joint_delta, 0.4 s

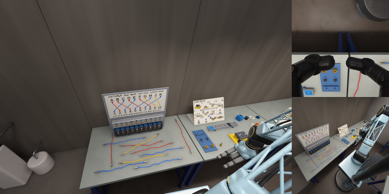R joints 79 36 20 120 -25 28 -130, 317 -490 292, 0 0 -100, 0 100 0, 19, tips 0 -22 158, 30 123 158, 0 20 160, -30 123 158. Torso joints 785. Base. Head -9 36. Camera 27 190 1103, 80 -12 -58, -15 -99 0

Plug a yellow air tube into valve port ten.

R504494505500504507497501t500499500i500502498m500500500r500502498 T456 B500500500 E499500
